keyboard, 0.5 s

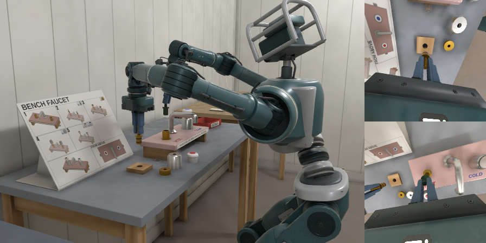R -63 205 1400, -24 96 11, 44 1 90, 9. L -155 284 1217, 1 100 0, 84 0 -55, 9. Base. Camera 434, 0 20 98, 100 0 0

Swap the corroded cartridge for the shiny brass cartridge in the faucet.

R> d2 r4 w5 x9 L> r9 w1 x9
